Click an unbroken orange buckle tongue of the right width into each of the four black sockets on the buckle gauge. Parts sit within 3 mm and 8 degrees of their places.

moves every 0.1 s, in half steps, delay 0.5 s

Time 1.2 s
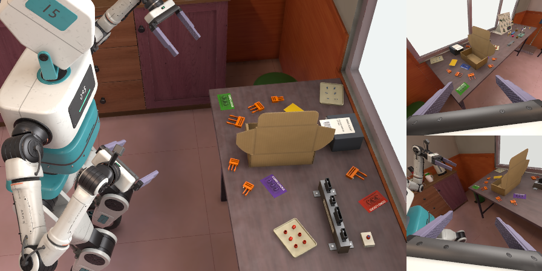C549 R441827509532559574573534441128e376842430 L475825638562560449445488418128e383841679

hold
L500490500
L502476499
L504450499
L507420500
L509404498
L508400497
L506416498
L504444499
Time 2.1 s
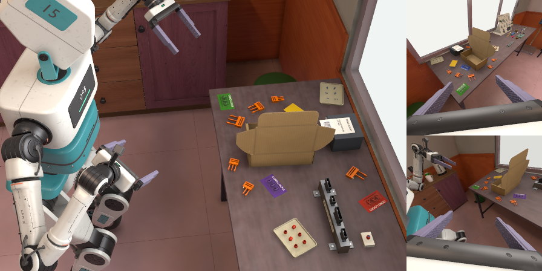C549 R441827509532559574573534441128e376842430 L475819638562560449445487417128e386837681

L503472500
hold
L500498500
hold
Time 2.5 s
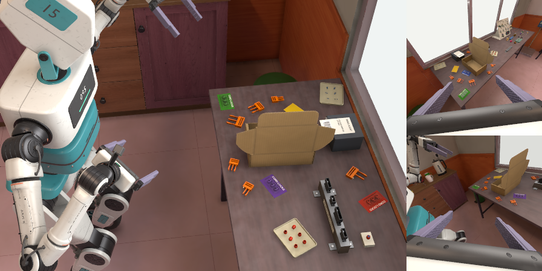C549 R441827509533559574573534441128e376842430 L477801638562560449445487418128e394824686

hold
B500500496
B500500486
B500500473
L503500498 B500500460
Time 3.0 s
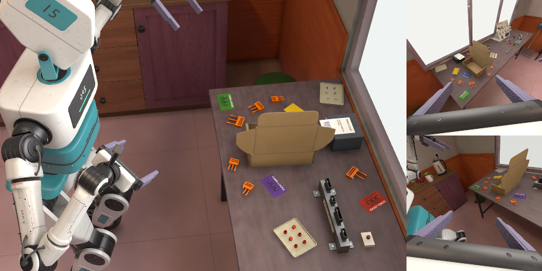C549 R441827509532559574573534441128e376842430 L477795638562560449445487418128e396817688

R499500498 B500500448
B500500439
R499500498 L499500498 B500500432
B500500429
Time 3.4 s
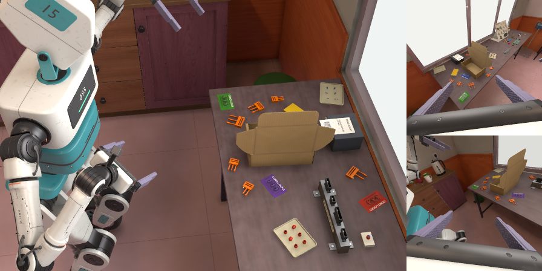C549 R440827507535559573571534439128e374842430 L480795634561560448443487419128e399817687

B500500427
L500500500 B500500429
B500500433
B500500439
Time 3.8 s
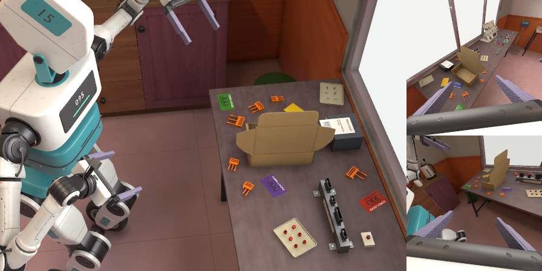C549 R428827492548559565558534426128e347842430 L493795609549560437428487432128e425817676

B500500448
B500500459
B500500472
R501500502 L500500503 B500500485
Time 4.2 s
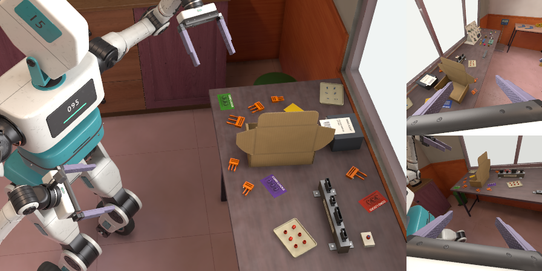C549 R415827480560559554542534416128e326842434 L501795582536560429416487447128e444817664

L501500504 B502500496
R503500500 B510500501
B520500501
B531500500
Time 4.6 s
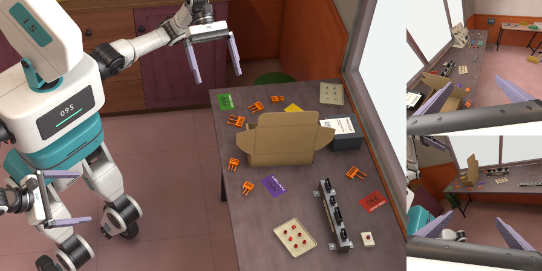C549 R402827472568559544529534411128e305842442 L503795560524560424409487461128e462817647

B541500500
B549500500
B555500501
B560500501
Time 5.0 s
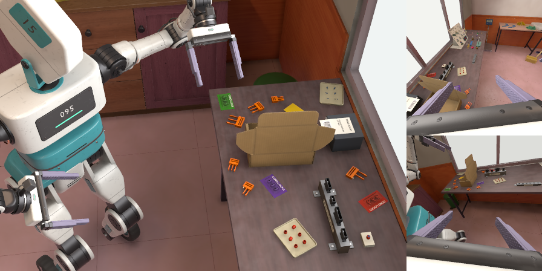C549 R405827470568559544528534410128e307841439 L506795557524560423409488461128e466817643

B563500501
B565500500
B565500501
B564500501
